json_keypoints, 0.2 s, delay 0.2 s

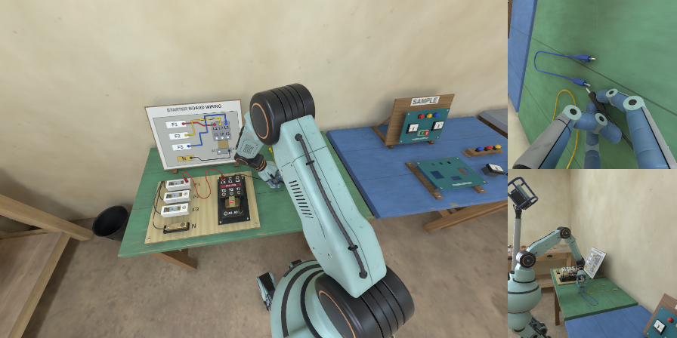R 417 -91 29, -24 -62 -75, 28 70 -66, 21, tips 0 28 101, 14 8 146, -10 5 145. Base. Head -20 53. Camera 42 185 718, 56 -20 -80, -34 -94 0
{"arm": {"points": [446.7, -16.8, 118.3, 411.9, -105.1, 42.0, 423.1, -76.7, 15.0], "thumb": [0.0, 28.1, 101.0], "index": [13.5, 8.0, 146.0], "middle": [-10.1, 5.1, 144.9]}, "base": [0.0, 0.0, 0.000], "head": [-0.345, 0.927]}

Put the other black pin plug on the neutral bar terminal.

{"arm": {"points": [446.7, -16.8, 132.6, 413.8, -99.9, 51.5, 421.0, -81.8, 34.3], "thumb": [0.0, 28.7, 102.3], "index": [8.1, 7.2, 143.6], "middle": [-4.8, 4.1, 142.5]}, "base": [0.1, 0.0, 0.000]}
